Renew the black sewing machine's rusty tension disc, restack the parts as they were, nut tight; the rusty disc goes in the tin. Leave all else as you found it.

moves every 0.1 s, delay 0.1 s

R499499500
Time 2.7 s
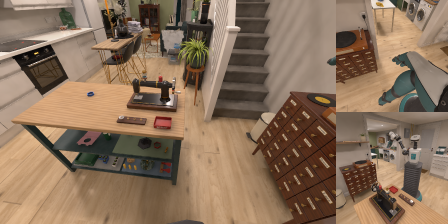C541 R600524310530587540570509429096t515488623i521606624m504606625r487607622l472604602e592485236 E491537

Rm500498500
Ri498500500m500481499r500489501l500498501
R498498500i496500500m500456485r500458494l502476507
Ri495500500m502445462r502437467l506446496
Rm502460457r503450448l507440468
Ri498500500m502483470l505462455
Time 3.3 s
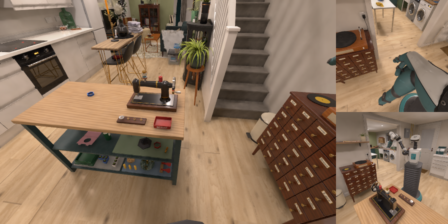C541 R600524310529587540570509429076t515488623i517605624m505552599r489549602l476561605e592485236 E491537

Rl501489465
Rm500499494l500500486
Rm500500495r500501495l500501494
R499496499
R499491499e503494499
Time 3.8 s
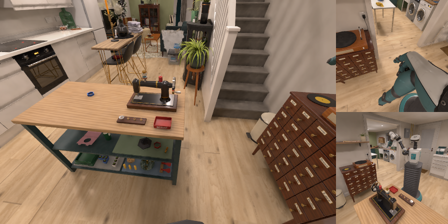C541 R600524310529587540570509429072t515488623i515605624m506543575r490540568l478538561e592485236 E491537

R499483498e504485498
R499475498e503477498
R499469496501500500500e502476496
R500468496502500500500e502477494
R500470495e504478494
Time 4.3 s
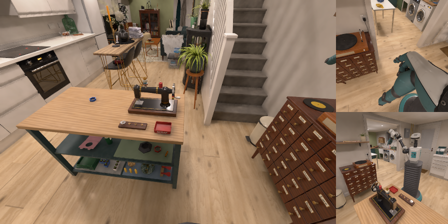C539 R600522311529587541570509429072t515488623i515606624m506543574r490540566l479539560e591486237 E491537

R500471496501500500500e504478494
R499474497501500500500e505479496
R499474497e504479496
R498474497501500500500e504479496
R498475497e504479497
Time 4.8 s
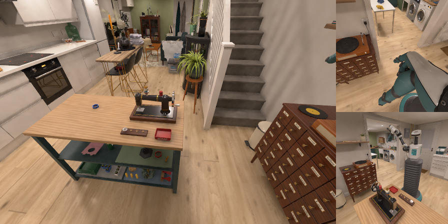C538 R600521312529586542570511429072t515488623i515606624m506543574r490540566l479539560e590486237 E491537

R498475498501500500500e504479497
R499477499e506480498
R499484500e508483500
R499492500
hold
